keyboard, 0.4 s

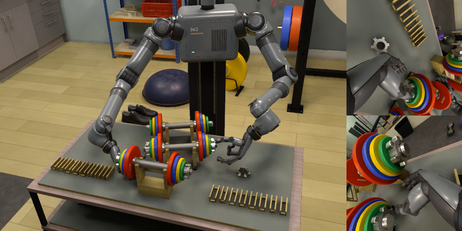R -185 911 1100, 96 28 1, -14 51 -85, 55, tips 16 11 123, 27 83 124, 6 84 124, -13 40 66. L 135 874 1126, -98 12 19, -4 -93 37, 56, tips 17 -10 124, 27 -83 124, 6 -83 125, -13 -40 67. Base. Camera 1727, -3 53 85, 100 6 0

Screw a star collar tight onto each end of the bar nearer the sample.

R> d1 r7 w14 k23 q3 l1 L> a10 f1 w26 i11
